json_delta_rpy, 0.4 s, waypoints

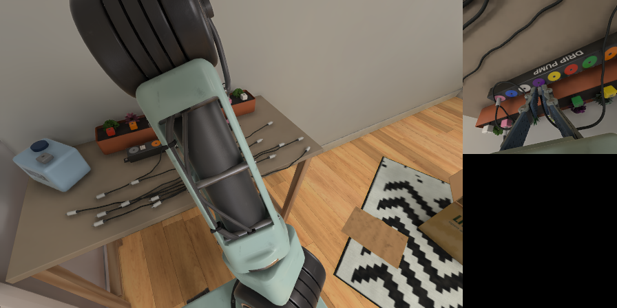R 624 -70 863, 53 -10 -84, 18 98 -1, 11. Base. Camera -7 100 1348, 63 -30 -71, -43 -90 0

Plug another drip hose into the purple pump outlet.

{"arm": {"position": {"x": -0.2, "y": 1.3, "z": -10.9}, "rotation": {"roll": -2.2, "pitch": -0.4, "yaw": 0.0}, "grip": 0.00}, "base": {"forward": 0.1, "left": 0.0, "turn_left": 0.0}}
